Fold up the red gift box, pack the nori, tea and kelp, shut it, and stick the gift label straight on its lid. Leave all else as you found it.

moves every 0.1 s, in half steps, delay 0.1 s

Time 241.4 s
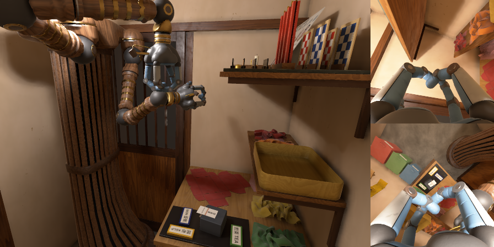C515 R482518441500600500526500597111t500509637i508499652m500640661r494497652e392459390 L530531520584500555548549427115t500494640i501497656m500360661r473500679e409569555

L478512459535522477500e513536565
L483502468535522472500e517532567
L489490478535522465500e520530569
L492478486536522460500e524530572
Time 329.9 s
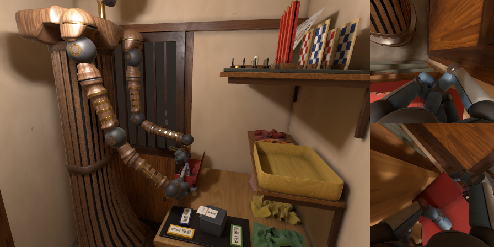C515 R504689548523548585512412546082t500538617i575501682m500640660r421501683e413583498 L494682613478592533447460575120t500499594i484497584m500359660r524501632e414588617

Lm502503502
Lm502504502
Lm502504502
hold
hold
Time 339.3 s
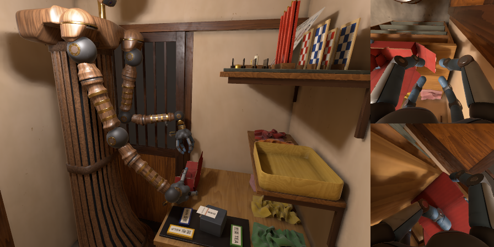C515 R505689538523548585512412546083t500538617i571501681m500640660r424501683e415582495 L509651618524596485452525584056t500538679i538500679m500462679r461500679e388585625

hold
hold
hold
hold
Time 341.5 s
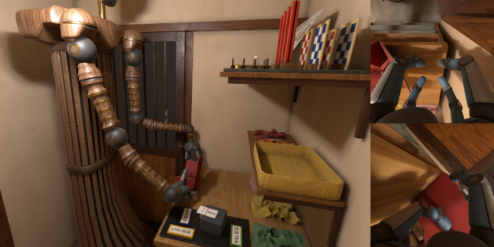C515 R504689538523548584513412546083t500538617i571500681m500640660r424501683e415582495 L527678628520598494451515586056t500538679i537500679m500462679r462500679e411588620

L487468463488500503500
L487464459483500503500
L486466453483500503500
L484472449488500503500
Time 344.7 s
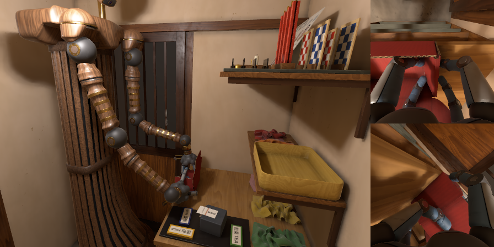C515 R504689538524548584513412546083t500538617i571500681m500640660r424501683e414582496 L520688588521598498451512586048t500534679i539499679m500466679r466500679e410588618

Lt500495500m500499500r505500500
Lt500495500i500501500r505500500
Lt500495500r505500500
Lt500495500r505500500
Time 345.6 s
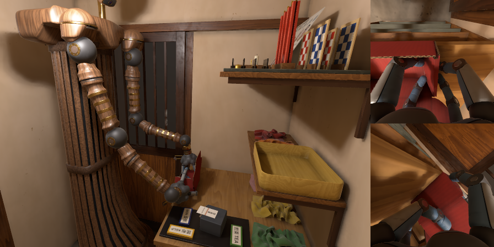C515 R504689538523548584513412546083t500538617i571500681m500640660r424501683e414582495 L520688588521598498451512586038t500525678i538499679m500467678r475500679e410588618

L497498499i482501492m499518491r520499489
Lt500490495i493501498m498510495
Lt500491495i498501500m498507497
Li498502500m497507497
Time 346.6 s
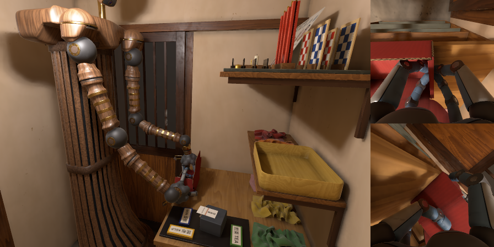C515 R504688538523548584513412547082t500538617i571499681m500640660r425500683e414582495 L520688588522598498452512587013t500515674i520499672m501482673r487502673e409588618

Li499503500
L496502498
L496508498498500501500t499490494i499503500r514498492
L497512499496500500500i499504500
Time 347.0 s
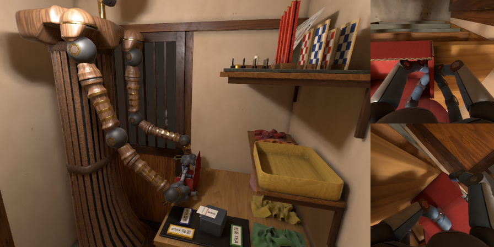C515 R504688538523548584513412547083t500538617i571499681m500640660r425500683e414582495 L520689589522598498452512587012t500515674i520500672m501482672r487502673e410588618

L498514501496500500500m494506497
L497516499497500502500t499490494
L497518499t499491494r513498492
L497518499498500501500t500493497i492500496m499509495r512498493
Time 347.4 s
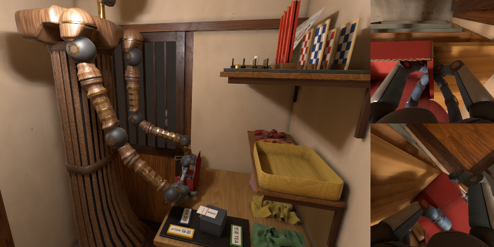C515 R504688538523548585513412547083t500538617i570499681m500640660r424500683e415582495 L520690589521598496452514586012t500514673i520500672m501482672r488502673e410588618

L497518499t500493497r512498493
hold
hold
L495516499
L495520499
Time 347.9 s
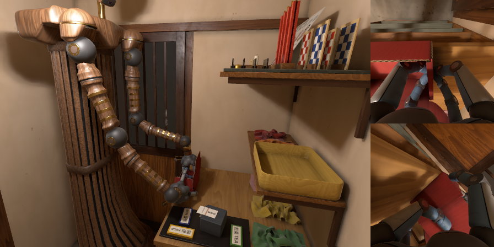C515 R504688538523548585513412547082t500538617i570499681m500640660r425500683e415582495 L521690589521598495452515586010t500513673i519498671m503483671r489502672e411588618

L495524499
L495524499
L495522499
hold
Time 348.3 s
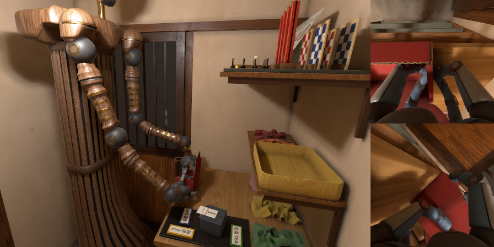C515 R504688538523548585513412547083t500538617i570499681m500640660r425500683e415582495 L521691589521598495452515586009t500513673i517497670m504484671r489502672e411588618

L495518499
hold
Lt500492495i492504496m496511495r513498492
L495520499t500491494i490504495m496513493r516498490
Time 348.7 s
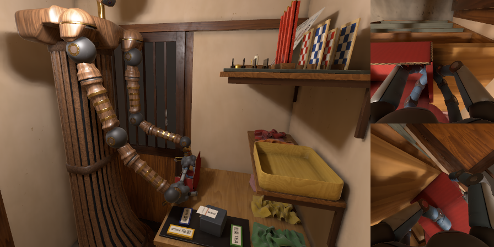C515 R504688538523548585513412547083t500538617i570499681m500640660r425500683e415582495 L521692589521598495452515586009t500513673i517496670m504484670r489502672e411588618

L495522499i490504494r516498489
L495524499t500490494
L495526499
hold
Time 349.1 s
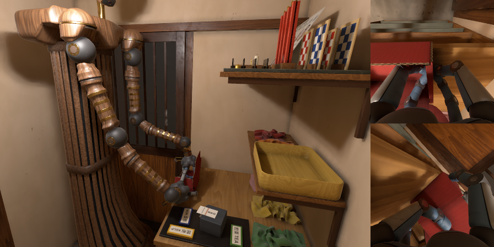C515 R504688538523548584513412547082t500538617i570499681m500640660r425500683e415582495 L521692589521598495452515586008t500512672i517496669m505484670r489502671e411588618

hold
L493520500
L493514500
L493508500
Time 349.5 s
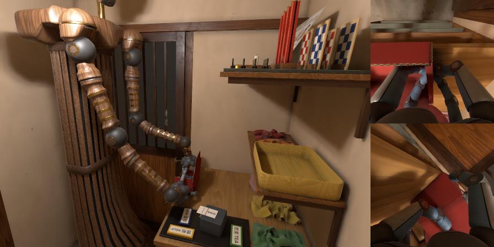C515 R504688538523548585513412546083t500538617i570499681m500640660r425500683e415582495 L521692589521598495452515586008t500512672i517496669m505485670r490502671e412588618

L495504499
L495504499
hold
hold
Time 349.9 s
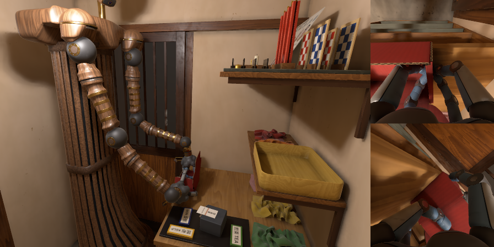C515 R504689538523548584513412547083t500538617i571499681m500640660r425500683e415582495 L521692589521598495452515586008t500512673i517496670m505484670r489502671e411588618

Lt500508499i506500500m500494500r494500500
Li506501500m498494500r494499500
Lt500509500i506504500m495494500r494498500
Lt500509500i506505500m495494500r494496500
Lt500509499i506502499m499494499r494496499
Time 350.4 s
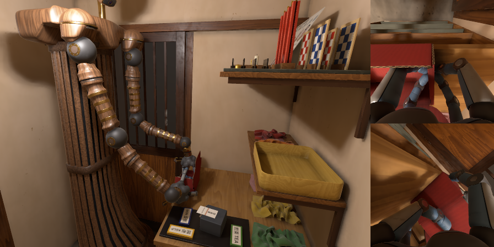C515 R505688538523548584513412546083t500538617i571500681m500640660r425500683e415582495 L521693589521598495451515586020t500519671i522497669m503480670r484502671e411588618

Lt500509499i506499499m502494499r494495499
Lt500513502i506497499m502494499r494497500
Lt500518506i506496499m501494500r493500501
Lt500524509i506497499m500494500r492504502
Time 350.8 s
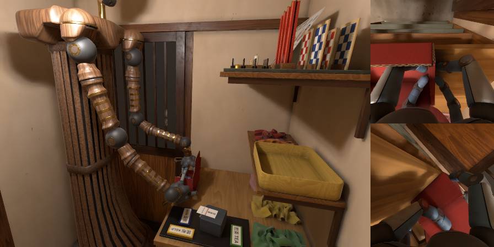C515 R504688538523548585513412547082t500538617i571499681m500640660r425501683e414582495 L521693589521598495451515586036t500529670i527498668m502473669r477498670e411588618

L496502500t500525508i506499499m500494499r490504503
Lt500523508i507502500m500494499r490502504
hold
hold
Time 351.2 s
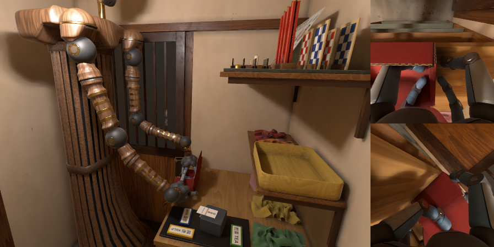C515 R504688538523548585513412546083t500538617i571500681m500640660r424501683e415582495 L521691588521598495452514586054t500541674i533495666m503467668r467501673e411588618

hold
hold
L492506507
L491502505498498501500
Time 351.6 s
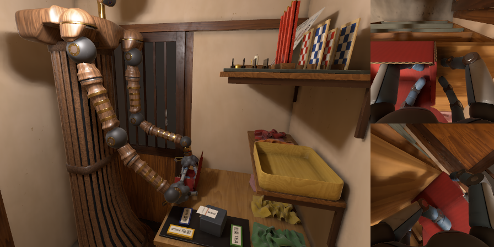C515 R504688538523548585513412546082t500538617i572500681m500640660r424501683e415582495 L521691588521598496451514586057t500542674i535496666m503465668r463501675e412588618

L493498504
L492494502498500501500
L493494500498500501500
L493496497498500501500t500481496i512503504m499488504r497500500
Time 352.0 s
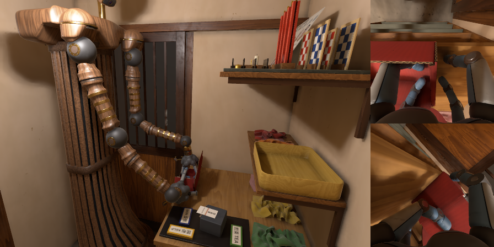C515 R504688538523548585513412546083t500538617i572500681m500640660r424501683e415582495 L521690588520598496451513586067t500552678i535496666m503465668r463501675e411588618

L495496496t500477493i512504504
L497494495496500500500t500479494i512505504m499488504
L497492495495500503500t500497499i512504504m499488503
L496490498495500503500t500505502i512502503m499489502
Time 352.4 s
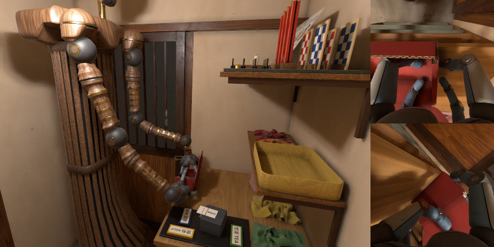C515 R504688538523548585513412546083t500538617i574499681m500640660r424502683e415582495 L520689587519598495450514586060t500534673i543499669m503454671r461501675e411588618

L497488502493500504500t500507503i511500503
L496486505489502504500
L499480505484502505500
L499478510480500505500
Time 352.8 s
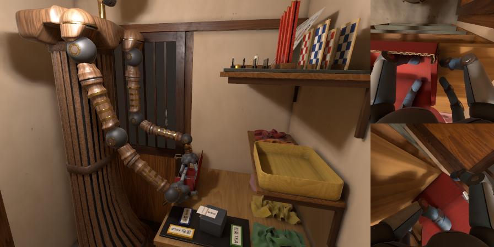C515 R505688538523548585512412546082t500538617i574500681m500640660r423502683e414582495 L519687587516598489450517585074t500540676i554499673m503446673r460501675e411588618

L499478514480500505500t500502500i501499499r501500501
L499480514481500504500t500503502i499499503m499501503r503499502
L501486509489500502500t500503502i496500502m499504502r504499501
Lt500503502i495501502m499504502r503499502
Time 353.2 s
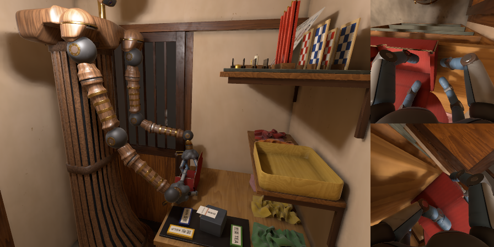C515 R504688538523548584513412546082t500538617i572500681m500640660r424501683e414582495 L519682589512596475449527581078t500542677i556499674m502444674r461501676e410588619

Li498501502m499502502r501499502
L498496501498500501500r499500502
L500488507494500501500i501500502m499499502
L500480512490500503500i501500502m500499502
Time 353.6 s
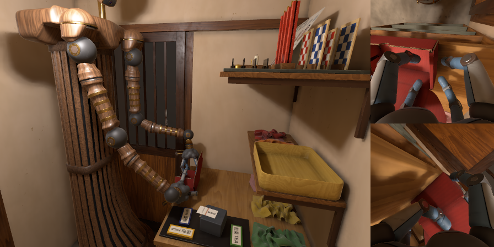C515 R505688538524548584513412546083t500538617i572500681m500640660r424501683e414582495 L520682589512596474449529581078t500544679i553500676m501447677r463500678e411588619

L500478512492500502500
L501482509
L499490505498500501500
hold
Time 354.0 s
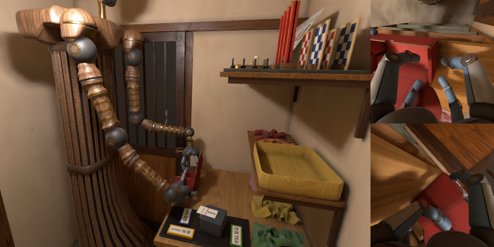C515 R505688538524548584513412546082t500538617i572500681m500640660r424501683e414582495 L520677591510594468449532580079t500544679i555500679m500445679r463500679e411588619

hold
L499490498t500499500i499500500m500501500
L497478499t500496500i495500500m500505500r504500500
L496470498506500499500m500505500
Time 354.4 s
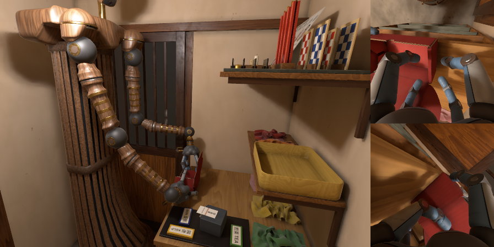C515 R505689538524548584513412546083t500538617i572500681m500640660r424501683e414582495 L520676592510594468448532579079t500544679i554500679m500445679r463500679e411588619

L494470494514502496500t500496500i495500500m500505500r504500500
L495478491522502494500t500496500i495500500m500505500r505500500
L494490490528500493500t500496500i495500500m500505500
L492494491531500493500t500496500i495500500m500505500r505500500
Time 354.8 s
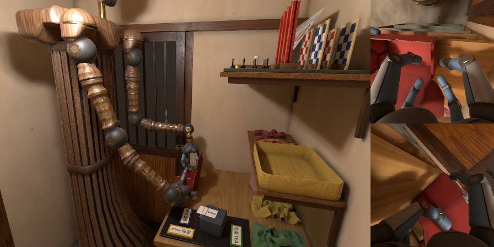C515 R504688538524548584513412546083t500538617i572500681m500640660r424501683e414582495 L520671591512597477450526583068t500539679i549500679m500451679r467500679e408588620

L492494491531502493500t500496500i495500500m500505500r505500500
L495494491526502494500t500496500i495500500m500505500r505500500
L496496493522500494500t500496500i495500500m500505500r505500500
L497496495511500496500t500496500i495500500m500505500r505500500
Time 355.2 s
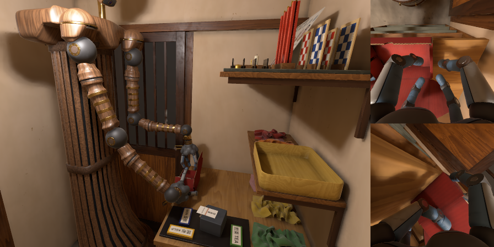C515 R504689538524548584513412546083t500538617i572500681m500640660r424501683e414582495 L519670590517599499451510587057t500534679i543500679m500457679r473500679e407588619

Lt500496500i495500500m500505500r505500500
Lt500496500i495500500m500505500r505500500
L497500499500500500500t500496500i495500500m500505500r505500500
Lt500496500i495500500m500505500r505500500
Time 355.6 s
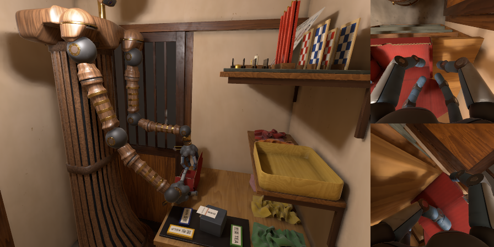C515 R504688538524548584513412546083t500538617i572500681m500640660r424501683e414582495 L519669589519598504451506587046t500529679i537500679m500463679r478500679e407588619

Lt500496500i495500500m500505500r506500500
L498498501t500496500i495500500m500506500r506500500
Lt500496500i495500500m500506500r506500500
Lt500496500i495500500m500506500r506500499
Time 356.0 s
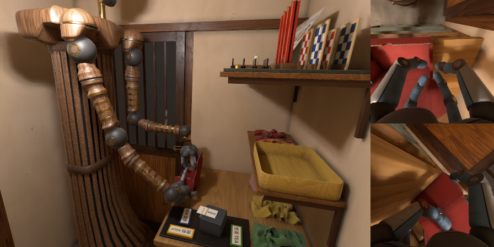C515 R504688538524548584513412546083t500538617i572500681m500640660r424501683e414582495 L518670589519598504451506587036t500524679i532500679m500468679r484500679e407588619

Lt500496500i495500500m500506500r506500499
Lt500496500i495500500m500506499r506500499
Lt500496500i495500500m500506499
Lt500496500i495500500m500506500
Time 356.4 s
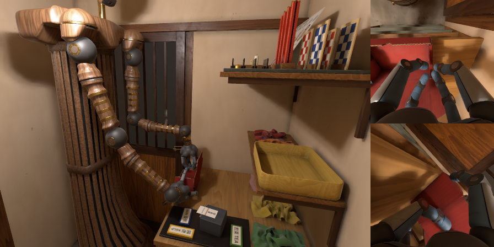C515 R504688538524548584513412546083t500538617i572500681m500640660r424501683e414582495 L518670589519598504451506587023t500519679i525500679m500476679r491500679e407588619

Lt500495500i495500500
Lt500495500i494500500m500505500r501500500
Lt500495500i494500500m500506500
Lt500494500i494500500m500506500
